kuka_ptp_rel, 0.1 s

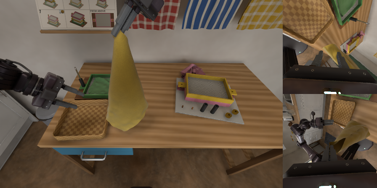R joints 137 15 -110 70 -53 80 -23, 462 62 470, -33 58 -75, 25 -71 -66, 2. L joints 131 86 -120 117 -63 33 -3, 443 249 227, 19 -64 -74, 63 -50 60, 45. Torso joints 684. Base. Head 0 47. Camera 135 2 594, 68 0 -73, 0 -100 0

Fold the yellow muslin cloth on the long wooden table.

R: GRIP(0.0)
